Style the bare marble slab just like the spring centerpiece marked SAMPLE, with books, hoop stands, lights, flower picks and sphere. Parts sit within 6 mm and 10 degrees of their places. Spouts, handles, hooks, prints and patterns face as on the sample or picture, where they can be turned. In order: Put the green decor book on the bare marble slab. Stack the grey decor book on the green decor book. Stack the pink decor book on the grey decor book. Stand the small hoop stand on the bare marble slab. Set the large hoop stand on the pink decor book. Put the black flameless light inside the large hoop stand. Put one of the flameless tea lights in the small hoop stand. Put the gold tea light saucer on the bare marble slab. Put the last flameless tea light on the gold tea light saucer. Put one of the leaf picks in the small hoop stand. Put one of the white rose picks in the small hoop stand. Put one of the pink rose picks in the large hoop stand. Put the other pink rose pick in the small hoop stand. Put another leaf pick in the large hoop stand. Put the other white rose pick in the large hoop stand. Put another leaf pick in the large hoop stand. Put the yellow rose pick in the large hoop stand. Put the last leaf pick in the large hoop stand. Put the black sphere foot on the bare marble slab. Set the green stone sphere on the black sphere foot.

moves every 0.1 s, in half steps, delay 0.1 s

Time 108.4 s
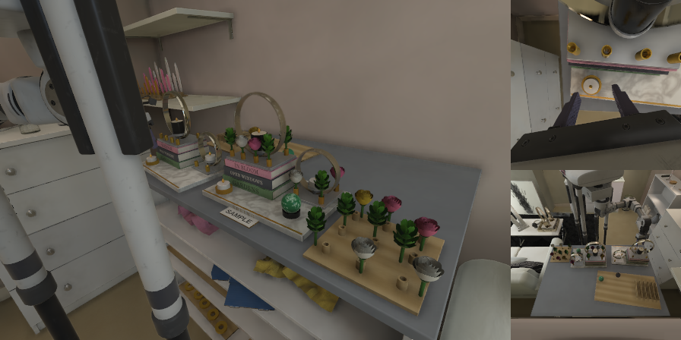C523 R398562482512597522587500451058e338510394

R576402469502490499500
R575400467502490499500e511448532
R578400468502492499500
R578402468502492499500
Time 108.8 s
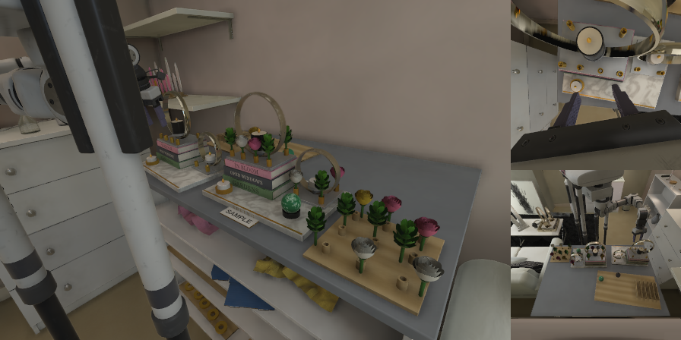C523 R414541475511596525591501457058e340499400

R580406463502490499500
R582408461502490499500
R587420452502490499500
R593432444502490499500
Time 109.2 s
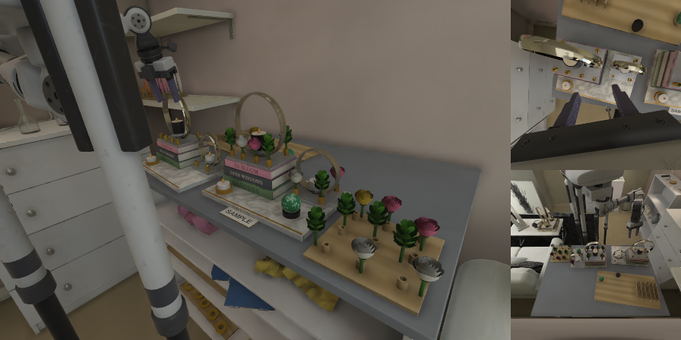C523 R430521467509596527593501464058e346484408

R598450436502490499500
R600468429504490499500e561456565
R600488422504490499500e569476582
R597504419502490499500e584480587
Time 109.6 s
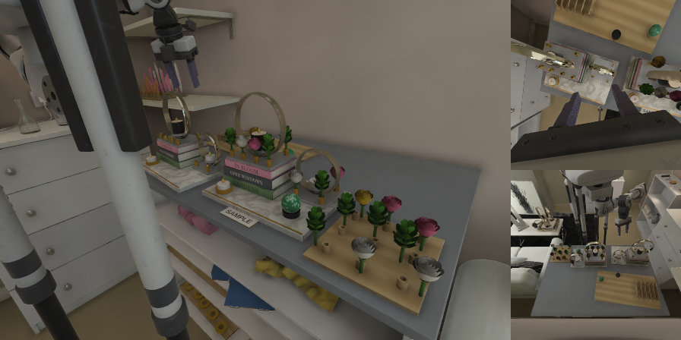C523 R451512453507595530596502471058e357470419

R593520416502490499500e598484591
R591532415502490499500e614496595
R589540416501490497500e630490586
R589542416501490497500e647490575
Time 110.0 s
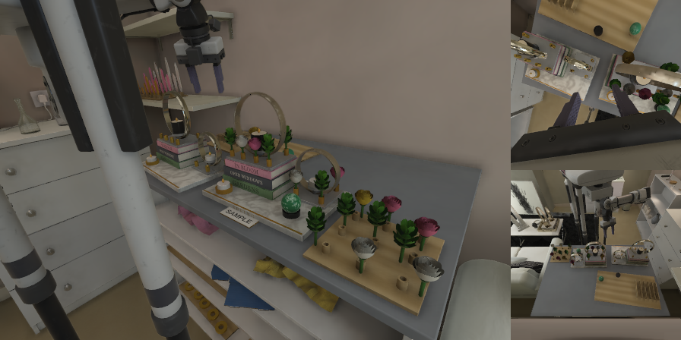C523 R470516435505595532598503478058e377467438

R586542414504490499500e667502571
R586544413504492499500e678504554
R588544414501492497500e683510533
R588542414501492497500e680498505
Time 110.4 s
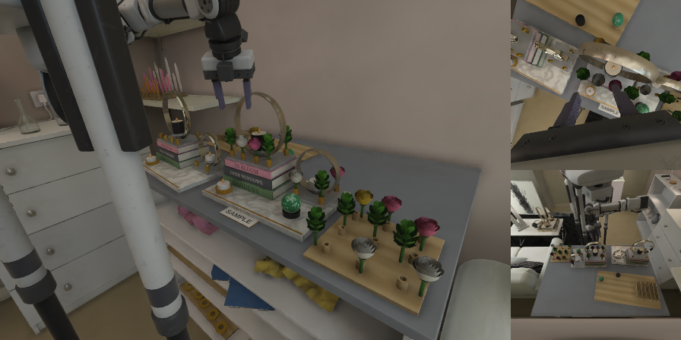C523 R489525417503594534599503485058e411465452

R588542412501492497500e680516492
R588542412503492497500e674522477
R588544412502492499500e663518457
R588542414502492499500e647510442
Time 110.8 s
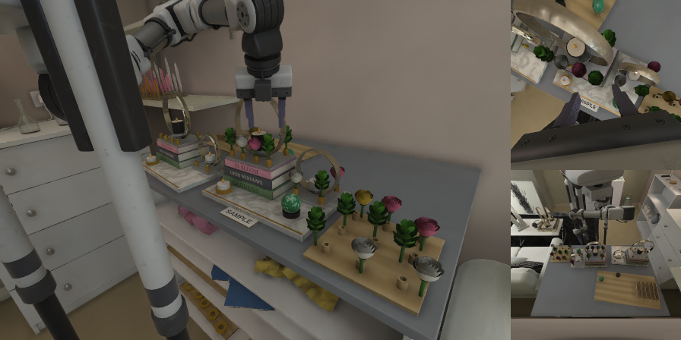C523 R507535399501593536600502491058e449468451

R588540412503492497500e635512431
R588542414503492497500e624520425
R586542414501492497500e612526420
R586542414501492497500e604532415
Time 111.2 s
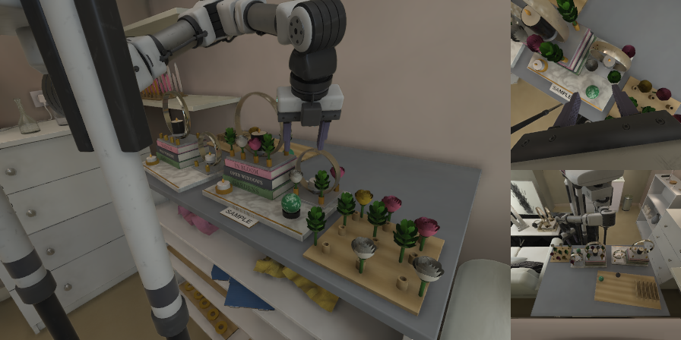C523 R525544381498592539600503498058e479471437

R588542414503492497500e594526405
R586542414503492497500e583522399
R581540418501492497500
R574536427501494497500
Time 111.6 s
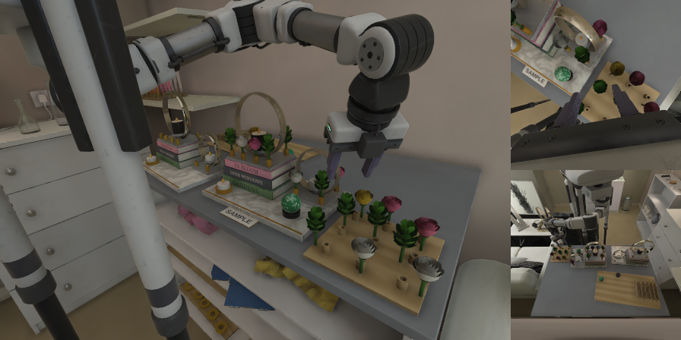C523 R543553363497591541600502504058e499476417

R557526446501496497500
R541516465499496498500
R521508482
hold
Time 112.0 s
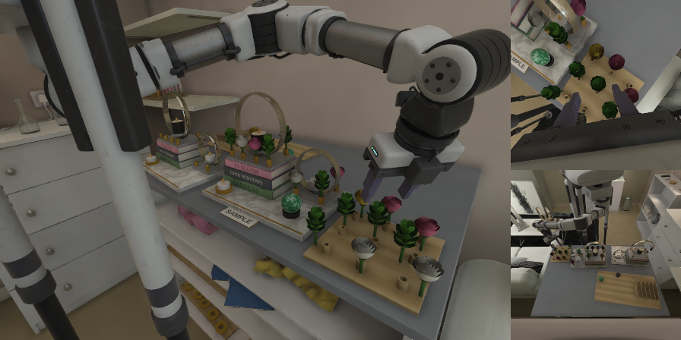C523 R553558353496591542600501508058e508482403

hold
hold
R500512506
R500526513
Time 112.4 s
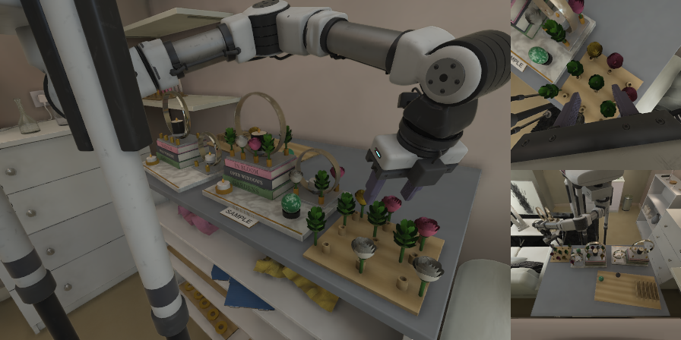C523 R554559352496591542600500508058e508483402

R500536517
R500536517
R500536517
R500534517500500500475
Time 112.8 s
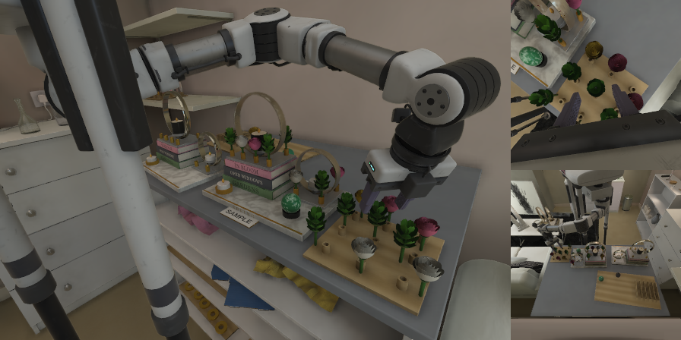C523 R553566356496591542600501508058e508486404

R499530515
R498526511
R500516506
hold
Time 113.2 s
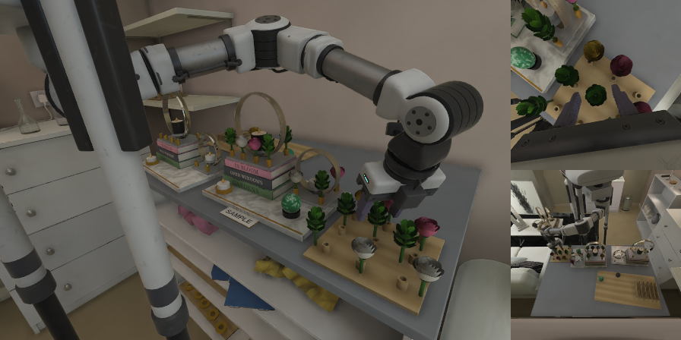C523 R553572359496591542600501508049e508489406

hold
R500500500
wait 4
R500480500
R500458500500502500500
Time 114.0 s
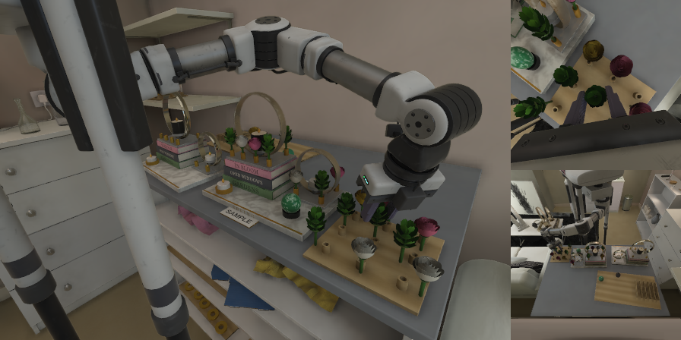C523 R553572359496591542600501508035e508489406

R500432500496512501500
R496416501492522503500
R479404518491536503500
R456406537489546506500
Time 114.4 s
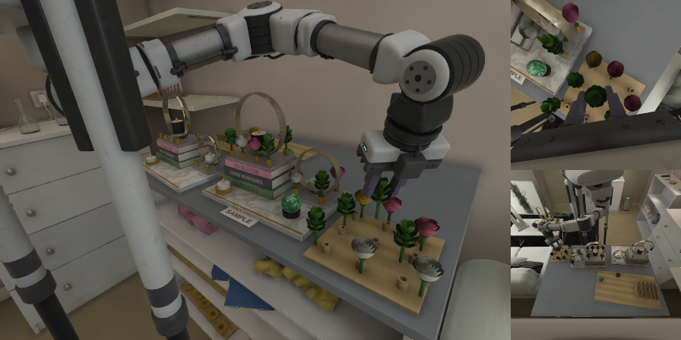C523 R553557359500592539600501497035e505482409

R438414554489550506500
R428424559491550503500e410466600
R423432563492548503500e406502607
R421434566492548503500e400514601
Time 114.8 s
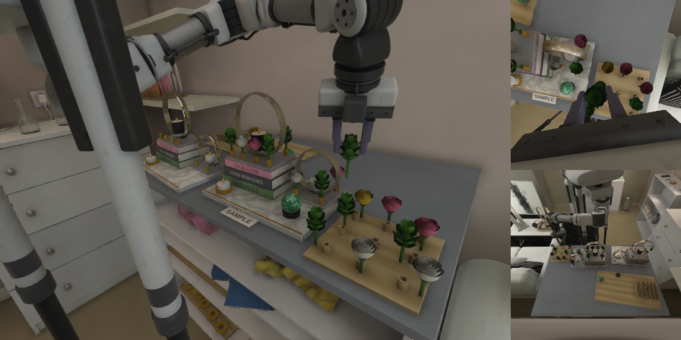C523 R540539370510595530592502462035e490471426

R420436568494548502500e388508592
R418436569496548499500
R418438567497548499500e367504572
R418438567497548499500e359510563
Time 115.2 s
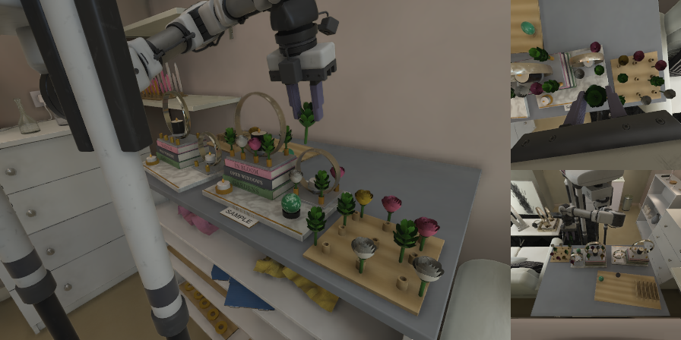C523 R523525384520596520573499432035e467473446

R418438567499548496500e360530554
R418438569499548496500e361546545
R419440571501546496500e351540529
R417444572502546493500e343538513
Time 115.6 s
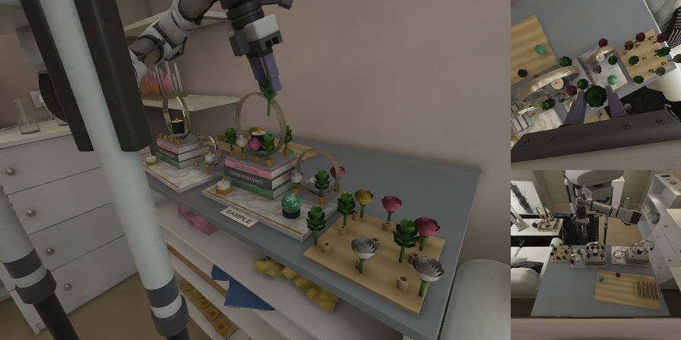C523 R506512398529595511546496411035e437478458

R413454571502546493500e337546500
R410468574502544493500e330550481
R408490577504540492500e339572470
R409510579504534492500e351584455
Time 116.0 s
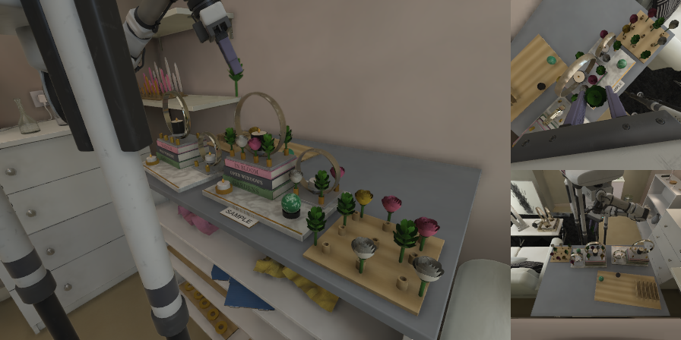C523 R488503413537593502515496401035e403487458

R412536576504526492500e365594442
R416558570502520495500e375592428
R426576560501512497500e394592423
R433590556502506499500e411586417
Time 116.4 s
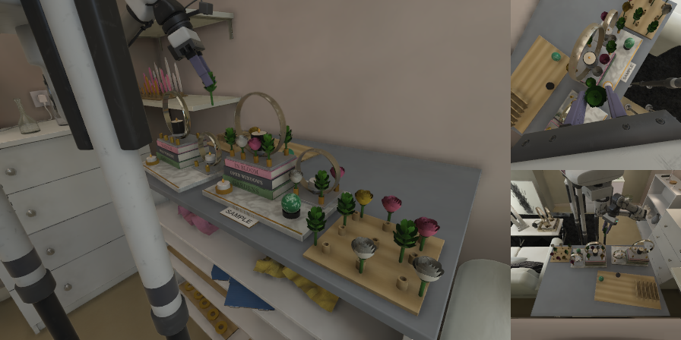C523 R470512428543590497497498400035e374507446

R438596554e431594418
R441598550e445592417
R443600548e447568409
R446600546e456558412
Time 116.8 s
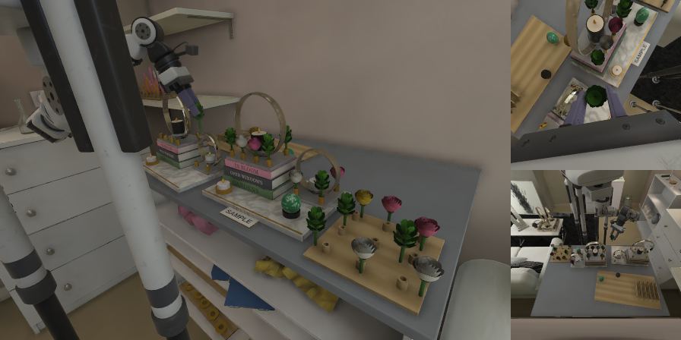C523 R457532439543590497495499400035e359527429

R460596544
R480588541
R505572532
R523558524
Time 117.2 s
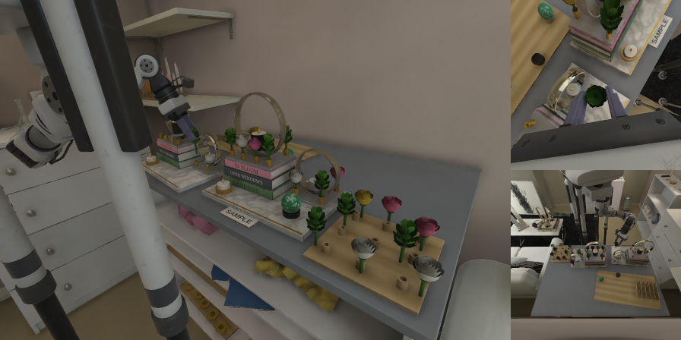C523 R451552448543590497495499400035e353539414

R529544517
R526532514
R515518507
hold
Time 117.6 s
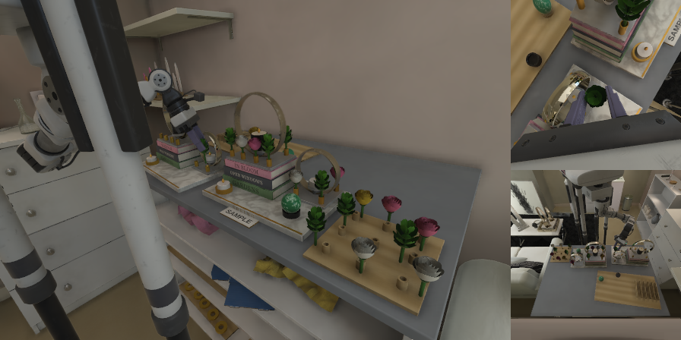C523 R456561451543590497495499400035e357544415

hold
hold
R498502501
R498506501
R500508500
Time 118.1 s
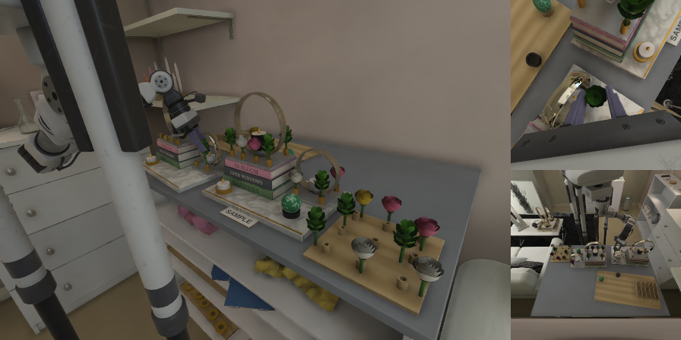C523 R456561452543590498495500400035e357544416

R500510500
R500510500
R500510500
R500510500
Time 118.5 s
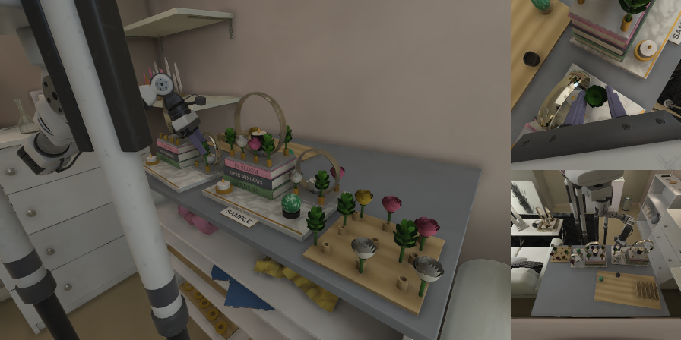C523 R456563452543590498495500400035e357545415

R500510500
R500510500
R500510500
R500510500
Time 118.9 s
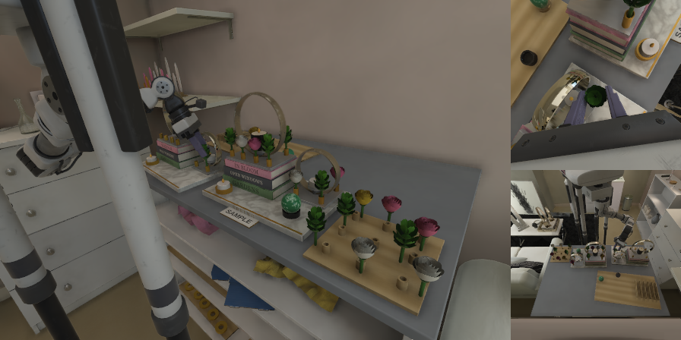C523 R456565452543590498495500400035e357546414

R500510500
R500508500500500500512
hold
hold
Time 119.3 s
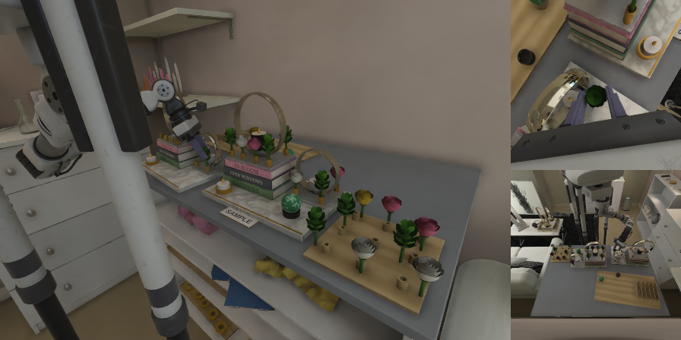C523 R456567452543590498495500400035e357547413

hold
hold
hold
hold
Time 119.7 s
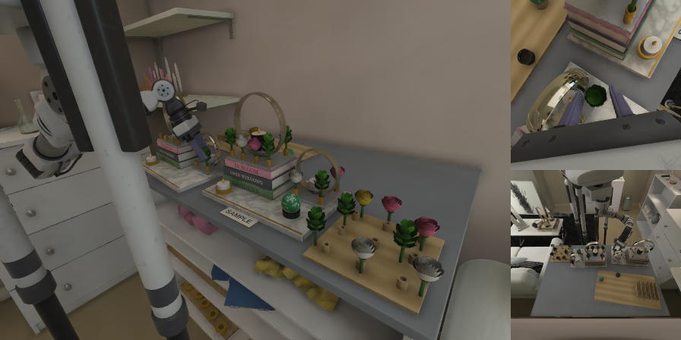C523 R456567452543590498495500400047e357547413

hold
hold
R492482501
R482460502
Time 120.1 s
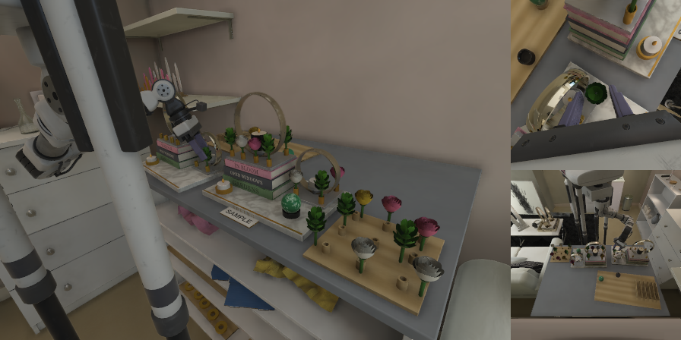C523 R456567452543590498495500400047e357547413

R477440500503502501500e490472508
R480428497503504501500
R505414485507512502500
R533402473512520504500
